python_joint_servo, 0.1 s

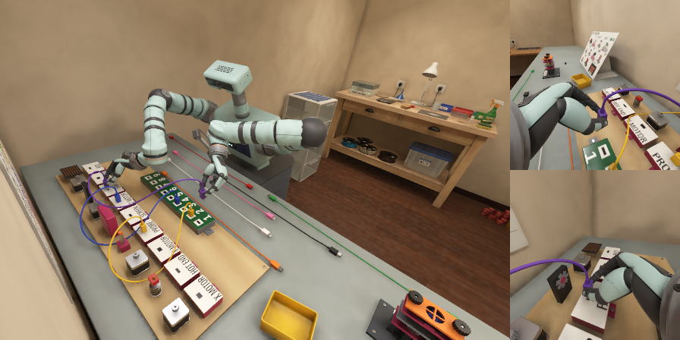R joints 134 25 -113 73 -142 111 -36, 709 -64 65, 72 -2 -70, -3 -100 1, 4, tips 13 27 104, 13 50 105, 5 37 53. L joints 148 81 -111 129 -158 126 -49, 564 288 156, 71 0 -71, 0 -100 0, 4, tips 13 -26 104, 14 -50 106, 6 -38 53. Torso joints 86. Base. Camera 897 720 565, -68 -53 -51, -67 74 12
right.servo_j([2.339, 0.444, -1.972, 1.271, -2.477, 1.944, -0.635])
right.gripper.move(0.004)
right.move_thumb(0.013, 0.027, 0.104)
right.move_index(0.013, 0.050, 0.105)
right.move_middle(0.005, 0.037, 0.053)
left.servo_j([2.582, 1.414, -1.944, 2.256, -2.753, 2.193, -0.853])
left.gripper.move(0.004)
left.move_thumb(0.013, -0.026, 0.104)
left.move_index(0.014, -0.050, 0.106)
left.move_middle(0.006, -0.038, 0.053)
torso.move(0.086)
base.move(0.000, 0.000, 0.000)

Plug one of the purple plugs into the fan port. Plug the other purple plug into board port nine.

right.servo_j([2.330, 0.441, -1.973, 1.271, -2.480, 1.939, -0.626])
right.gripper.move(0.000)
right.move_thumb(0.015, 0.041, 0.099)
right.move_index(0.016, 0.037, 0.100)
left.gripper.move(0.000)
left.move_thumb(0.014, -0.041, 0.099)
left.move_index(0.016, -0.035, 0.100)
left.move_middle(0.006, -0.037, 0.053)
